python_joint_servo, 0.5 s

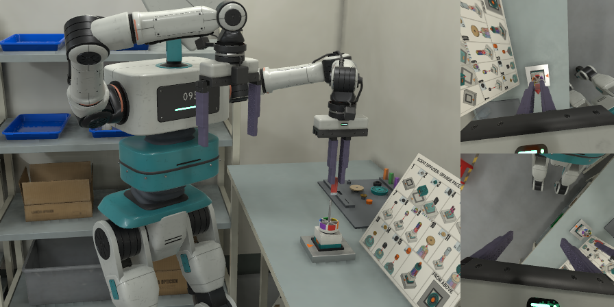R joints 133 22 -104 85 -51 97 -120, 431 -92 1166, 0 0 -100, 0 100 0, 128. L joints 106 44 -97 95 102 -93 -158, 484 225 1006, 0 0 -100, -48 -88 0, 15. Torso joints 353. Base. Camera 1350 -830 1514, -74 60 -31, 62 78 1
right.servo_j([2.317, 0.389, -1.816, 1.478, -0.897, 1.702, -2.094])
right.gripper.move(0.128)
left.servo_j([1.857, 0.774, -1.688, 1.658, 1.780, -1.631, -2.765])
left.gripper.move(0.015)
torso.move(0.353)
base.move(0.000, 0.000, 0.000)

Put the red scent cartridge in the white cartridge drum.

right.servo_j([2.317, 0.389, -1.815, 1.477, -0.896, 1.702, -2.095])
left.servo_j([1.835, 0.778, -1.700, 1.669, 1.763, -1.602, -2.773])
left.gripper.move(0.007)
